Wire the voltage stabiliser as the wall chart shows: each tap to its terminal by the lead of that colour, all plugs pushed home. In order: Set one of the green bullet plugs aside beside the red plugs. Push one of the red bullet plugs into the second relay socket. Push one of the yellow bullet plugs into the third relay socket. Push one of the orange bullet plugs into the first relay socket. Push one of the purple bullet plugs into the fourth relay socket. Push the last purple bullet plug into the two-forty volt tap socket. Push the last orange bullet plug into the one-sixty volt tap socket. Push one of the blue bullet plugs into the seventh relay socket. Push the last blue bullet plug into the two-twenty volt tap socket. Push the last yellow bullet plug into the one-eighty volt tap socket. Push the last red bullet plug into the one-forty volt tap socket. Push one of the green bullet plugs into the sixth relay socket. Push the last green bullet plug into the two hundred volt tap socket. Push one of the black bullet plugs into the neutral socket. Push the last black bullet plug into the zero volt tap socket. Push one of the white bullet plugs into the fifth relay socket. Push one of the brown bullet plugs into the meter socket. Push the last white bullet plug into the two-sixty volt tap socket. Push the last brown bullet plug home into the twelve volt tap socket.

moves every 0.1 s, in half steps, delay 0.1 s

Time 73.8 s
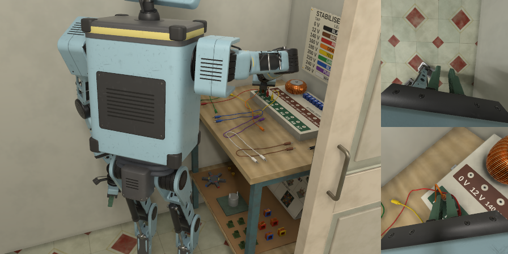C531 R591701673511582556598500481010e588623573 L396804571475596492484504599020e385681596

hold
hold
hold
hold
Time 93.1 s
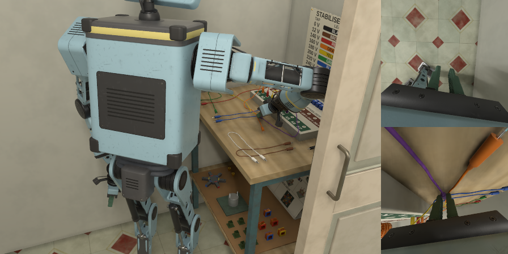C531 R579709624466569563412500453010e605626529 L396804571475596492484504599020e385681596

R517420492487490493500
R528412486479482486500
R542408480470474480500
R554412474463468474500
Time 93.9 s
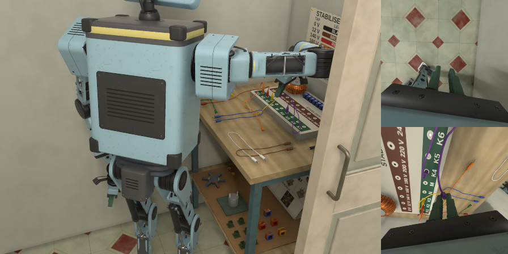C531 R598679616479596518436501423010e607608530 L396804571475596492484504599020e384681597

R593498468462450439500
R594498470467450436500
R596498473473450433500
R595498476480448433500
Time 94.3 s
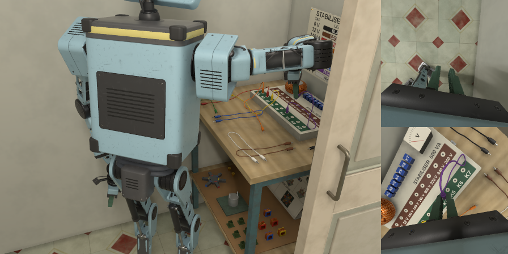C531 R618679609523597493468501405010e606604539 L396804571475596492484504599020e384681597

R587502481487452437500
R576510484494458443500e503506478
R554528489496468458500
R532544496499478473500
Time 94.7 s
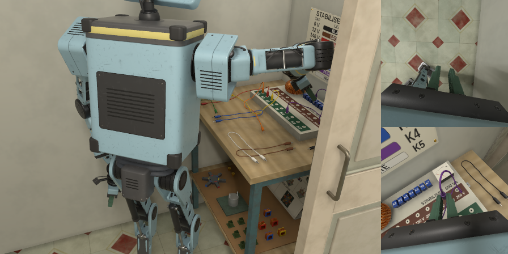C531 R635680605563577501500501400010e606605536 L396804571475596492484504599020e384681597

R513558499
R502560499501496496500
R500548500
R500532500
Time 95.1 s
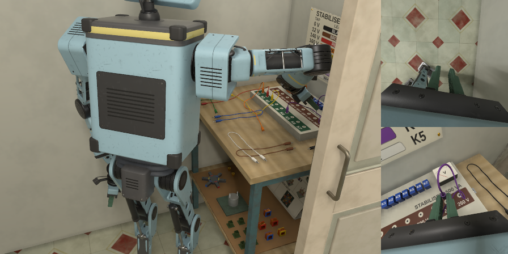C531 R638692605570572505507500400010e606609538 L396804571475596492484504599020e385681596

R498514500
hold
hold
hold
R503506503
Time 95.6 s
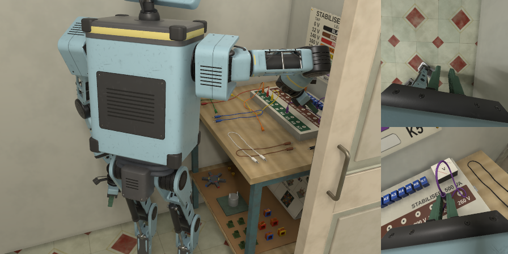C531 R638694605570572505507500400010e606611540 L396804571475596492484504599020e385681597

R505512503
R501514502
R500514500
R500514500
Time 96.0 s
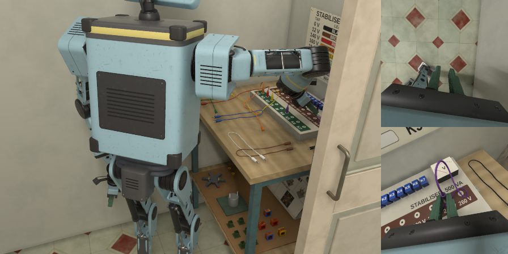C531 R639696605570572505507500400010e605611541 L396804571475596492484504599020e385681597

R500512500
R500510500
R500510500
hold
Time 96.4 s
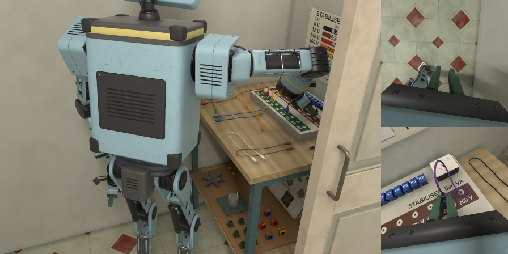C531 R639699605570571505507500400010e605613542 L396804571475596492484504599020e385681597

hold
hold
R500510500499500504500
R498508500499500506500
hold
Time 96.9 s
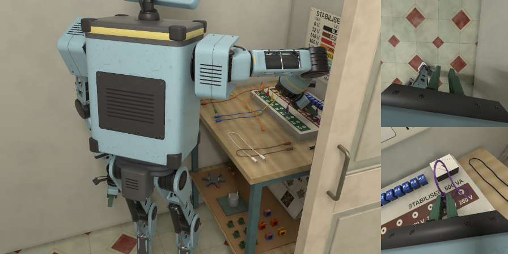C531 R639699605570571505507500400010e605613543 L396804571475596492484504599020e385681596

R499508498
R501508496
R503508497
R502508499
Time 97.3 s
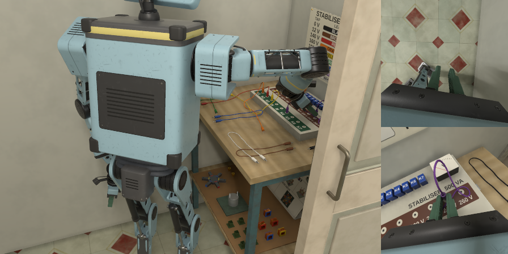C531 R639699605569572505507500400010e605613542 L396804571475596492484504599020e385681596

R504508501
R501508502
R500508502
R500512500
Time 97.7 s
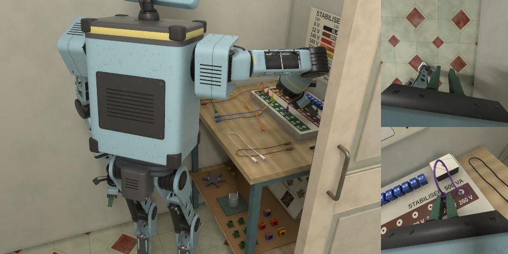C531 R639699605569572504507500400010e605613542 L396804571475596492484504599020e385681596

R500514498
hold
hold
hold
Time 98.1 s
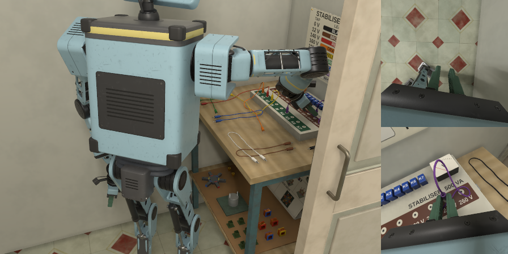C531 R639699605570571504506500400010e605613543 L396804571475596492484504599020e385681596

R502504499
R502496499
hold
R502494500
R500498500
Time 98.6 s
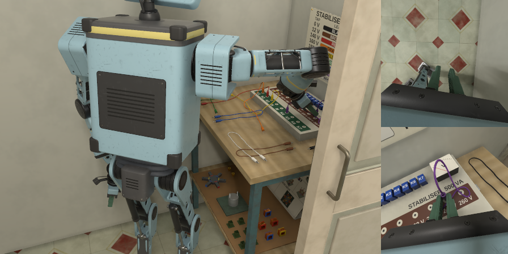C531 R639698605568573505507500400010e605612542 L396804571475596492484504599020e385681597

R500502500
R500506500
R500508500
R500510500
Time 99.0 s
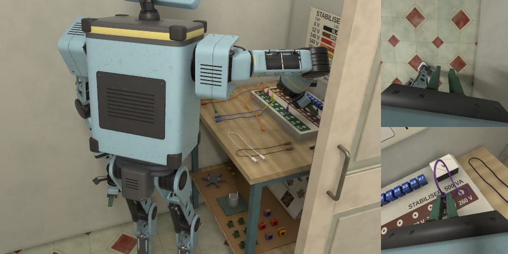C531 R639698605569573505507500400010e605612542 L396803571475596492484504599020e384681597

R500512500
hold
hold
hold
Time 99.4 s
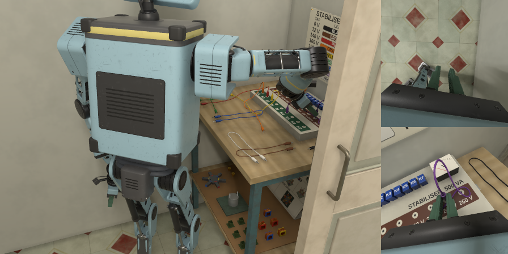C531 R639699605570572504507500400010e605613542 L396804571475597492484504599020e385681596

R500504500
R500496500
R498494500
R496496499501500502500
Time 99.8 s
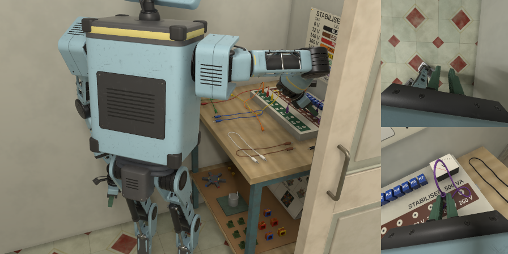C531 R639698605569573505507500400010e605613542 L396804571475596492484504599020e385681596

hold
R498502501
R500506502
R500508500e498498510
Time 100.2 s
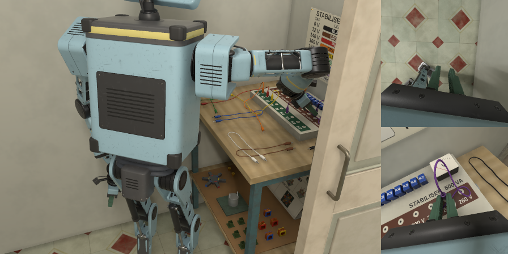C531 R638698605568573505507500400010e605612541 L396804571475596492484504599020e384681597

R500510498
R500508500
R500510500
hold
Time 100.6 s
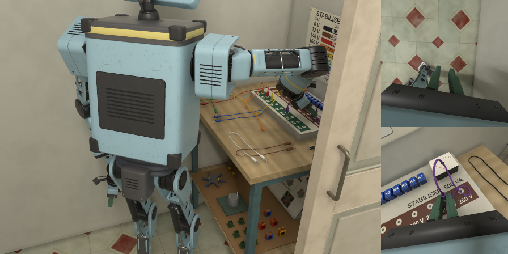C531 R638699605568573505507500400010e605612543 L396804571475596492484504599020e385681596

hold
hold
R500512502
R500522502500498502500
R500526502
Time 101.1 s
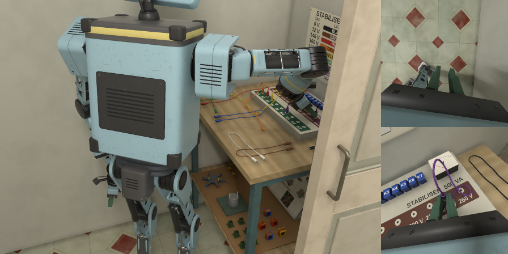C531 R638701605568573504506500400010e605613543 L396804571475596492484504599020e385681596

R500526502
hold
hold
R500512500
R500506500
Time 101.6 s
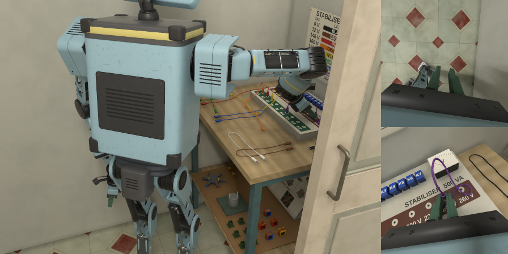C531 R638702605569572504507499400010e604614544 L396804571475596492484504599020e385681596

hold
hold
hold
hold
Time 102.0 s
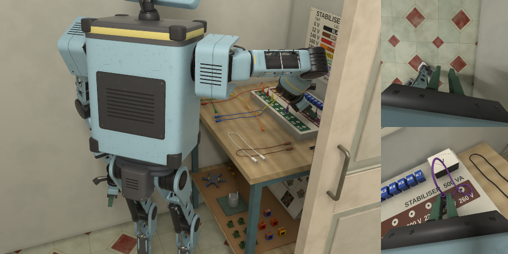C531 R638702605568573505507500400010e604613544 L396804571475596492484504599020e385681596

R500506502500500500519
hold
hold
hold
hold
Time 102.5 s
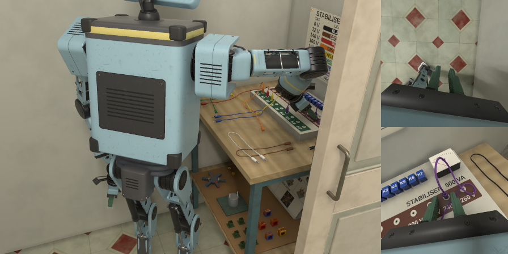C531 R638702606569573505507500400029e604614544 L396804571475596492484504599020e385681596

hold
R501502494500500502500
R498492493
R489476493
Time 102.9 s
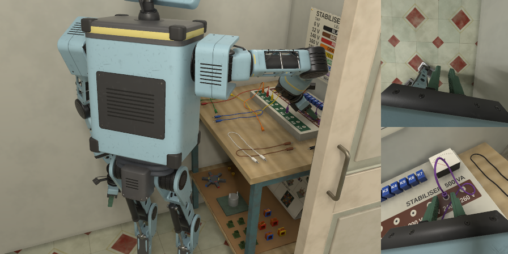C531 R638702606568573505507500400029e604613544 L396804571475596492484504599020e385681596

R482458498
R475446500500500502500
R471440499499498504500
R465440499499490512506
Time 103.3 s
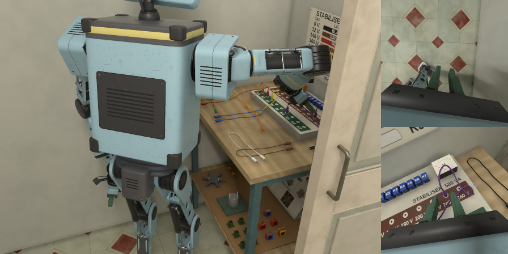C531 R633692605567574505508500400029e606610540 L396804571475596492484504599020e385681596

R452446500496480526500
R440456499491470543504
R430468499484458556500
R422482497479452561500
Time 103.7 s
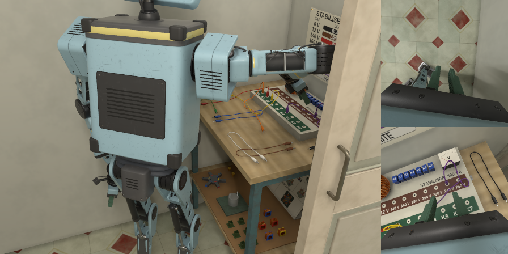C531 R622681605547588512526499403040e607605529 L396804571475596492484504599020e385681596

R419494496472450561500
R419500494466450560500e498486532
R420502490461450558500
R423500487455450555500
